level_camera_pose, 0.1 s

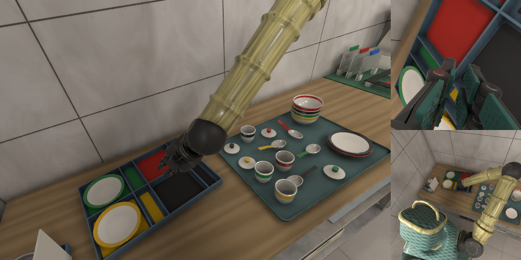R -132 449 434, -55 75 37, 62 66 -43, 13. Base. Camera 559, -6 59 80, 99 11 0
R467612359445575537562566457013 B500500500

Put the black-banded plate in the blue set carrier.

R478611360453576545555565447028
